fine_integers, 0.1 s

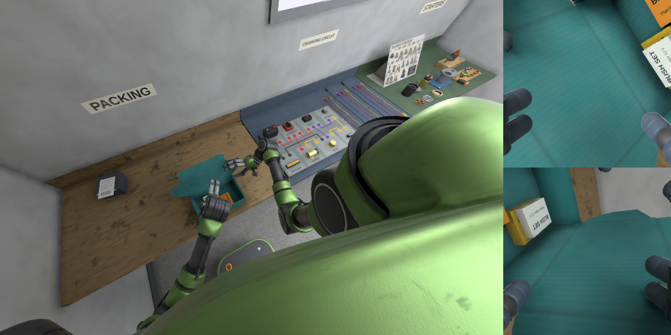R 500 -132 154, 15 95 -26, 9 25 96, 91, tips 0 -55 146, 12 54 147, -12 54 147. L 433 -4 199, 80 -18 -58, -37 61 -70, 87, tips 0 53 145, 12 -51 146, -12 -52 147. Base. Camera 91 -32 919, 44 -24 -87, -48 -88 0
50036,-13231,15421,2516,24359,18713,9129,0,-5456,14578,1152,5368,14686,-1152,5399,14701,43252,-416,19939,-8996,20921,-6960,8700,0,5260,14536,1152,-5141,14644,-1152,-5158,14681,0,0,0

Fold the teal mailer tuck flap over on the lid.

50027,-13267,15428,2514,24356,18713,9194,0,-5485,14575,1151,5439,14679,-1152,5438,14697,43490,-1799,22601,-11375,18440,-8411,8986,0,5460,14536,1152,-5341,14644,-1151,-5358,14681,4,-5,1
